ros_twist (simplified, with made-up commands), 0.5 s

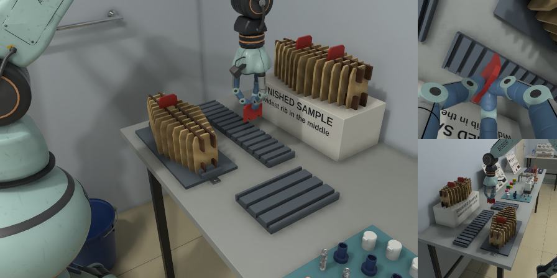R 481 -191 165, 0 -1 -100, 26 97 -1, 1, tips 0 -11 147, 5 5 145, -5 5 145. Base. Camera -194 -730 579, 59 62 -52, 70 -71 -5

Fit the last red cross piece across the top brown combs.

twist: {linear: {x: -0.146, y: 0.152, z: 0.033}, angular: {x: -0.01, y: 0.00, z: 0.00}}
gripper: {position: 0.015}
thumb: {thumb_x: 0.000, thumb_y: 0.000, thumb_z: 0.000}
index: {index_x: 0.000, index_y: 0.000, index_z: 0.000}
middle: {middle_x: 0.000, middle_y: 0.000, middle_z: 0.000}
cmd_vel: {linear: {x: 0.000, y: 0.000}, angular: {z: 0.000}}
